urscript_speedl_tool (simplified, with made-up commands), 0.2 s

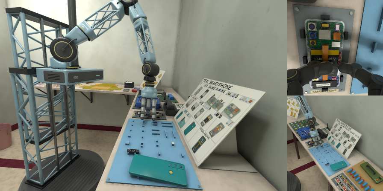R 45 301 789, 0 99 -11, -4 -11 -99, 10, tips 0 -17 156, 30 123 158, 0 16 160, -30 125 157. Camera 314, 1 22 97, 100 -6 0

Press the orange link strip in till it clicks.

speedl(in_tool([-0.001, 0.037, -0.081, 0.00, 0.00, 0.00]), a=5)
rq_move(194)
set_thumb([0.000, -0.055, 0.001])
set_index([0.000, 0.000, 0.000])
set_middle([0.000, 0.035, 0.000])
set_ring([0.000, 0.000, 0.000])
